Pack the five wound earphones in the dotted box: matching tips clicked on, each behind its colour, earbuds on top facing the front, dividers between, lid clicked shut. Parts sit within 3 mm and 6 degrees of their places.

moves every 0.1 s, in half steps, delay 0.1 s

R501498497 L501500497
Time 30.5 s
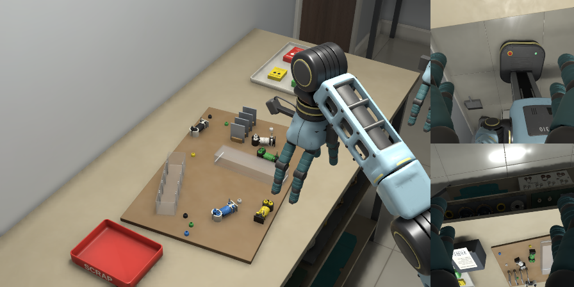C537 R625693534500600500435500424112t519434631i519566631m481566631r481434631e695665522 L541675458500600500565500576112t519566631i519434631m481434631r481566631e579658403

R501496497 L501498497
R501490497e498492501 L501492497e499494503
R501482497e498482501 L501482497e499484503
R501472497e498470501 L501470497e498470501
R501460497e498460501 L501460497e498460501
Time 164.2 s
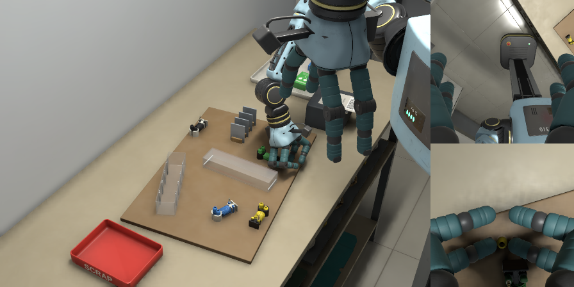C537 R553755556532591473435500424009t519487609i519513609m481513609r481487609e573643598 L531600398500600500469500595112t519566631i519434631m481434631r481566631e598583401

Rt500505500i500495500m500496501r500505501
Rt500505500i500495500m500495501
R504502499t500505500i500495500m500501500r500499500
Rt500501499i500499499m500498498r500502498
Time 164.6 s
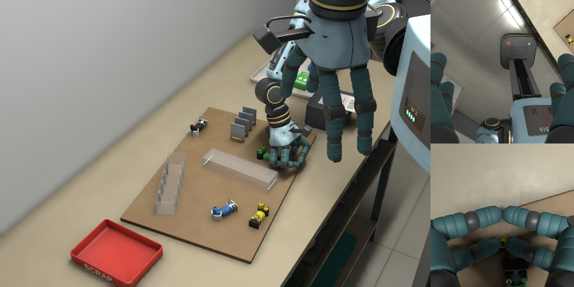C537 R553755556531591473434500424000t519493609i519508609m481510610r481490610e573643598 L531600398500600500469500595112t519566631i519434631m481434631r481566631e598583401

R504500499m500498498
R504492499
R502478499
R502460499i500499499
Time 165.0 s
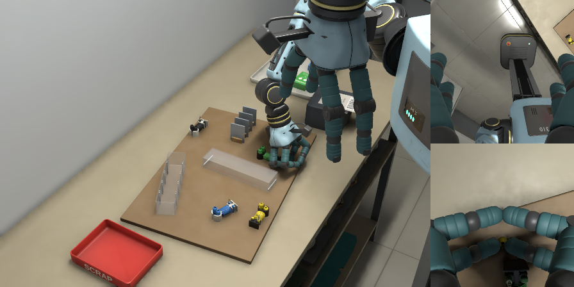C537 R554755556532591473435500424000t519493609i519508609m481510609r481490609e573643598 L531600398500600500469500595112t519566631i519434631m481434631r481566631e598583401

R499446492
R495440478498496501500
R483448455500490500500
R469462426500482500500
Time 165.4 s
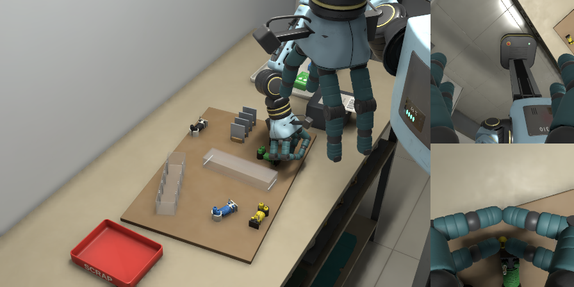C537 R553747554532591473435500424000t519493609i519507608m481510609r481490609e577640599 L531600398500600500469500595112t519566631i519434631m481434631r481566631e598583401

R456478399500474500500
R447490380500470500500
R445496373500468500500
R444496369500468500500
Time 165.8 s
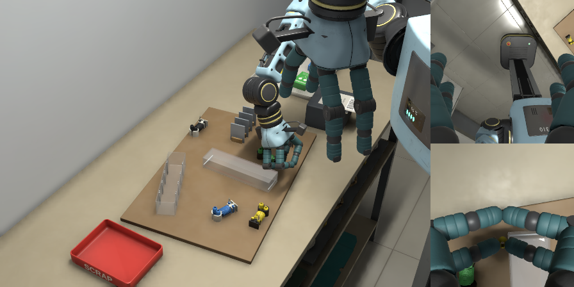C537 R546743540535591478446500416000t519493609i519507608m481510609r481490609e569644597 L531600398500600500469500595112t519566631i519434631m481434631r481566631e598583401

R447498372498470501500e391556431
R449500378498470501500e396550423
R458504398499474503500
R469508426501482502500
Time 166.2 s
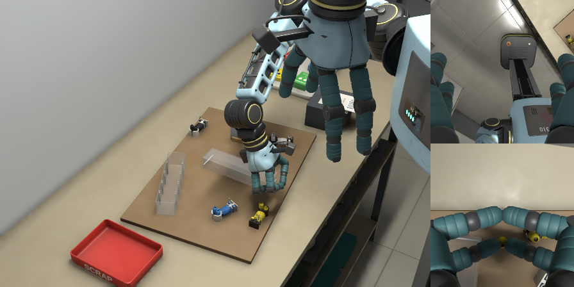C537 R537743520539590484461500408000t519493609i519507608m481510609r481490609e552654587 L531600398500600500469500595112t519566631i519434631m481434631r481566631e598583401

R483508455501490502500
R492506477
R499502490498498501500
hold
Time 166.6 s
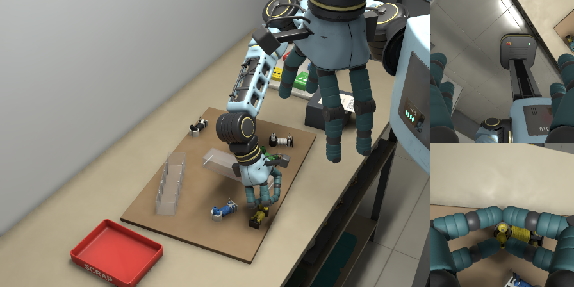C537 R534745513540591486467500406000t519493609i519507608m481510609r481490609e544658579 L531600398500600500469500595112t519566631i519434631m481434631r481566631e598583401

hold
hold
R512502498
R520506496
R520510497
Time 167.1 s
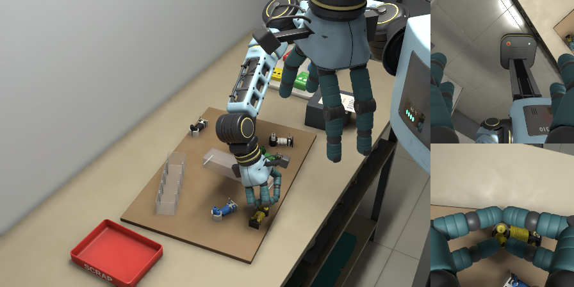C537 R534745512540591486467500406000t519493609i519507608m481510609r481490609e544658579 L531600398500600500469500595112t519566631i519434631m481434631r481566631e598583401

R514514497
R508514499
R504514499
hold
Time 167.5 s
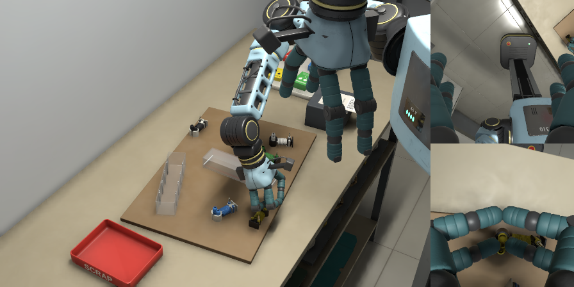C537 R536747512540591486467500406000t519493609i519507608m481510609r481490609e544659579 L531600398500600500469500595112t519566631i519434631m481434631r481566631e598583401

hold
hold
hold
Rt500502498i500497497m500495497r500505497
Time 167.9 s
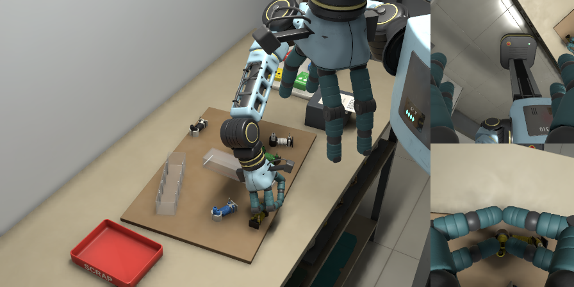C537 R536748512540591486467500406000t519493609i519507608m481510609r481490609e544659579 L531600398500600500469500595112t519566631i519434631m481434631r481566631e598583401

R502502499t500504496i500493494m500491494r500509494
R502508499t500506495i500490493m500488492r500512492
R504514501t500503498i500495497m500493495r500507496
R504518501t500499501i500501501m500499500r500502500
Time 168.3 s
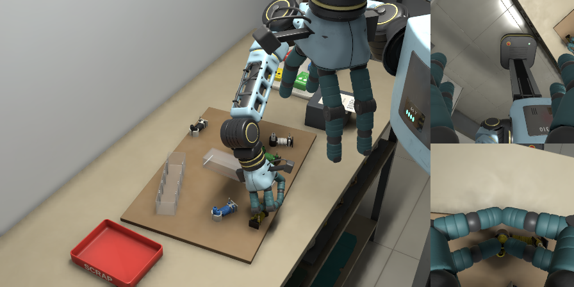C537 R536748512540591486467500406000t519494607i519506607m481509608r481491608e544660579 L531600398500600500469500595112t519566631i519434631m481434631r481566631e598583401

R504522501t500498501i500502501m500499500r500501500
hold
R504514499r500502500
Rt500503498i500496497m500494497r500506497
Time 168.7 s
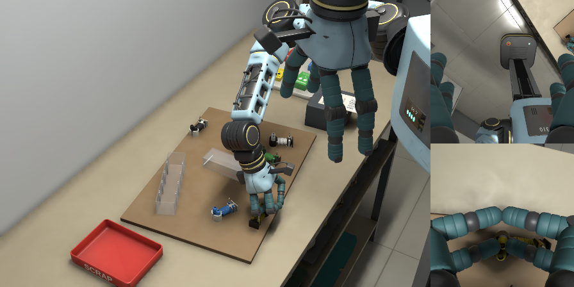C537 R536750512539591486467500406000t519492608i519507608m481510608r481490608e544660578 L531600398500600500469500595112t519566631i519434631m481434631r481566631e598583401

Rt500506496i500492494m500490494r500510494
Rt500507495i500490493m500489493r500511493
Rt500502498i500496497m500493497r500507497
Rt500499500i500500499m500496500r500504500
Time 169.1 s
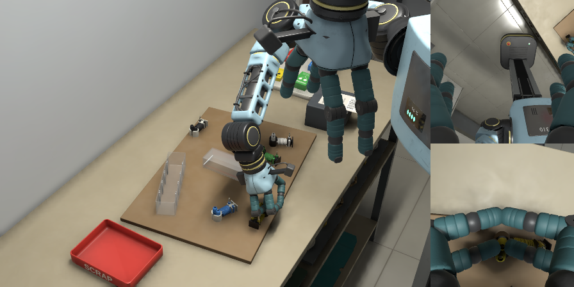C537 R536750512539591486467500406000t519494607i519505606m481509606r481491606e544660578 L531600398500600500469500595112t519566631i519434631m481434631r481566631e598583401

R504506501t500497501i500503501m500498501r500502501
R504502501t500492502i500508502m500503502r500497502
R504498501t500490502i500511502m500506502r500494502
R504488501t500491501m500507502r500493502
R502472499t500495500m500507502r500493502
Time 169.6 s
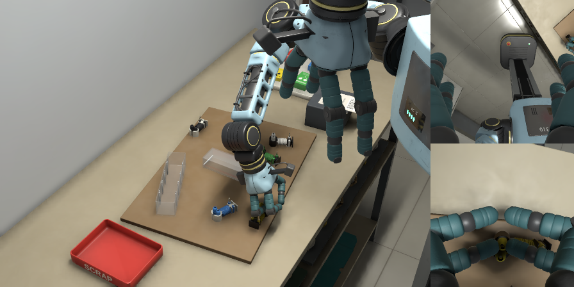C537 R536750512539591486467500406009t519487609i519512608m481512607r481488607e544660578 L531600398500600500469500595112t519566631i519434631m481434631r481566631e598583401

R502456499
R502452499m500501500r500499501
R504456499t500501500
R502470499i500499500m500499500r500501500
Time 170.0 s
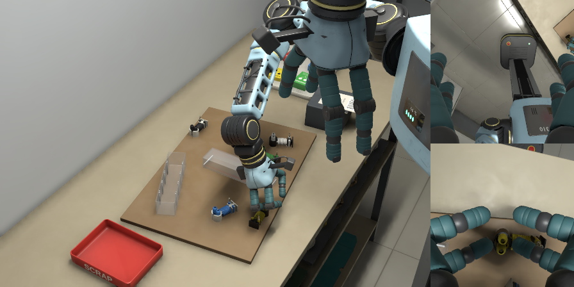C537 R537745512540591486467500406019t519482609i519517609m481518609r481482609e545658580 L531600398500600500469500595112t519566631i519434631m481434631r481566631e598583401

hold
hold
hold
R504498499
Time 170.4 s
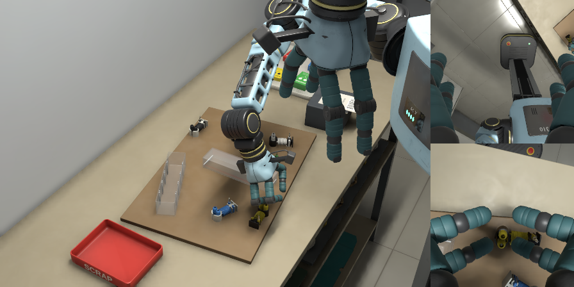C537 R536742512540591486467500406017t519483609i519517609m481517609r481483609e545657581 L531600398500600500469500595112t519566631i519434631m481434631r481566631e598583401

hold
Rt500500501i500500501
Rt500495507i500506507m500505507r500495507
Rt500481519i500521519m500520519r500480519
Rt500464521i500538522m500538522r500462522
Rt500459514i500540516m500540516r500460516
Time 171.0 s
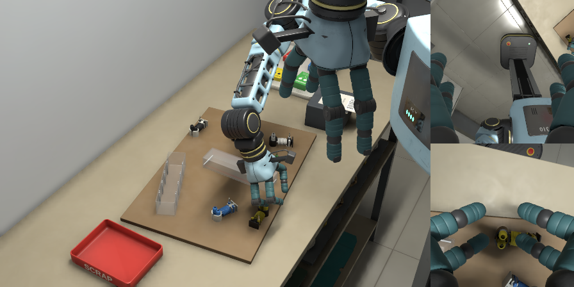C537 R537741512540591486467500406039t519472622i519527621m481527621r481473621e545657581 L531600398500600500469500595112t519566631i519434631m481434631r481566631e598583401

Ri500533506m500533506r500467506
Rr500482500
Rt500494500
Rt500497500
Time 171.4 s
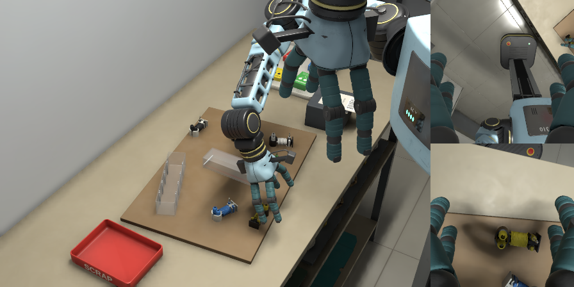C537 R537741512540591486467500406112t519436631i519565632m481564632r481436632e545657581 L531600398500600500469500595112t519566631i519434631m481434631r481566631e598583401

R501498502t500504500i500495500m500495500r500505500
R496494508504504501500t500512500i500488500m500488500r500511500
R490490520511512501500
R475488546521526499500t500510499i500490499m500490499r500510499
R460488575534542499500t500510499i500490499m500490499r500510499
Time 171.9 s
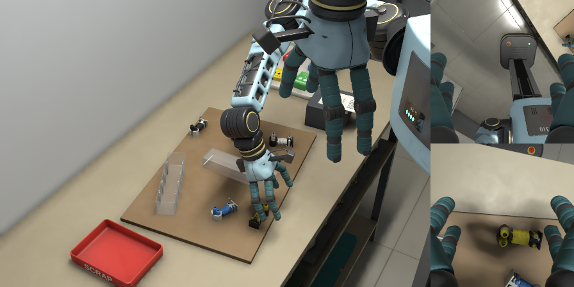C537 R536741513540591487465501406096t519444632i519557632m481557632r481443632e546657581 L531600398500600500469500595112t519566631i519434631m481434631r481566631e598583401

R444488603544554500500t500511500i500490500m500489500r500510500
R434490619552562499500t500512500i500489500m500488500r500511500
R430490627556564503500t500512500i500488500m500488500r500512500
R429492629558564504500t500512500i500489500m500489500r500511500e499484503
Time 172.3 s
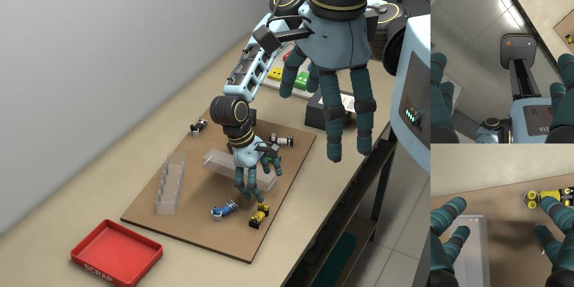C537 R528739527538592495443519420073t519457631i519546631m481545631r481454631e548654584 L531600398500600500469500595112t519566631i519434631m481434631r481566631e598583401

R429490627558560508500t500512500i500489500m500488500r500511500
R429490627556558511500t500511500i500488500m500488500r500512500
R430490625555556513500t500505500i500488500m500489500r500512500
R430490625554554516500t500504500i500495500m500495500r500505500
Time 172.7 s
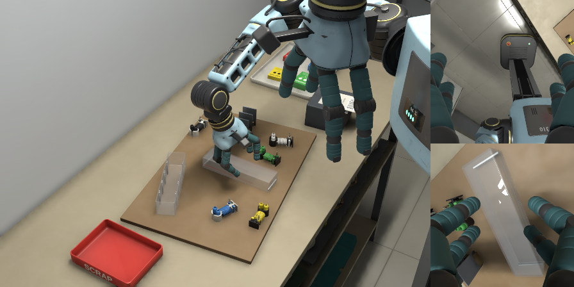C537 R516738547537592511420537453046t519471631i519533631m481532631r481467631e549652585 L531600398500600500469500595112t519566631i519434631m481434631r481566631e598583401

R430490625555554520500t500501500i500498500m500499500
R431490622554554524500t500506499i500493498m500492498r500507498
R430490620556556528500t500501500i500498500m500498500r500502500
R432490618554558530500t500505499i500492498m500492498r500509498
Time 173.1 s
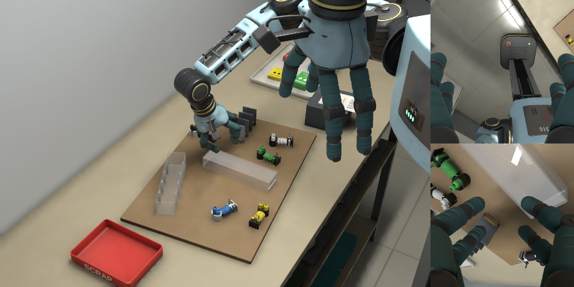C537 R505737567534590526408538490035t519475631i519527631m481526631r481473631e547652584 L531600398500600500469500595112t519566631i519434631m481434631r481566631e598583401

R433492615556562534500t500498500i500501500m500502500r500499500
R436494612554562535500i500501500r500499500e465512463
R444506597547556535500m500503501
R454518578539546529500
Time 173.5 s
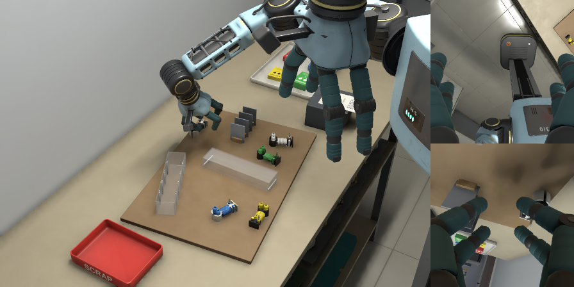C537 R494736586532586541407520530031t519477631i519523630m481523630r481477630e543654580 L531600398500600500469500595112t519566631i519434631m481434631r481566631e598583401

R470526550526530521500
R485528526517516513500
R495520510509506508500
hold
